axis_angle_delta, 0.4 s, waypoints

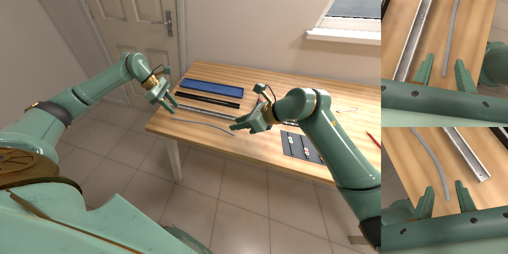R 570 42 863, 11 62 -78, 98 -18 0, 38. L 533 304 863, 17 -57 -81, -96 -27 -2, 38. Camera 199 38 1226, 57 31 -76, 48 -88 0

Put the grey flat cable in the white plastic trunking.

right position: -0.3 0.5 -3.4; rotation: 0.74 0.03 0.67 0.5; gripper: 3.2
left position: -0.7 0.1 -3.2; gripper: 3.4
